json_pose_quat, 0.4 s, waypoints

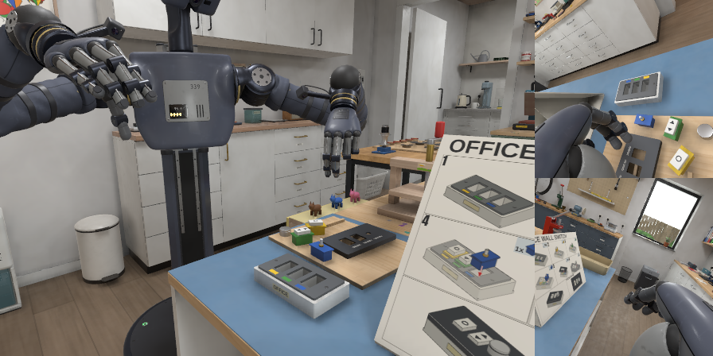R 638 -118 301, 28 43 -86, 86 28 42, 96, tips 15 -12 123, 21 106 124, 4 106 125, -13 107 122, -28 104 102. L 459 279 166, 0 0 -100, -83 56 0, 45, tips 15 -16 124, 24 -75 125, 6 -76 125, -10 -40 66, -21 -39 60. Base. Camera 1099 -92 315, -92 31 -23, 32 95 -2
{"right": {"position": [0.638, -0.118, 0.301], "rotation": [0.001, -0.536, -0.801, -0.265], "gripper": 0.096, "thumb": [0.015, -0.012, 0.123], "index": [0.021, 0.106, 0.124], "middle": [0.004, 0.106, 0.125], "ring": [-0.013, 0.107, 0.122], "little": [-0.028, 0.104, 0.102]}, "left": {"position": [0.459, 0.279, 0.166], "rotation": [0.002, 0.468, -0.884, -0.001], "gripper": 0.045, "thumb": [0.015, -0.016, 0.124], "index": [0.024, -0.075, 0.125], "middle": [0.006, -0.076, 0.125], "ring": [-0.010, -0.040, 0.066], "little": [-0.021, -0.039, 0.060]}, "base": [0.000, 0.000, 0.000]}

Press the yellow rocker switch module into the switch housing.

{"left": {"position": [0.453, 0.263, 0.132], "rotation": [0.001, 0.247, -0.969, -0.002], "gripper": 0.039, "thumb": [0.015, -0.019, 0.124], "middle": [0.006, -0.075, 0.125], "little": [-0.022, -0.039, 0.060]}}
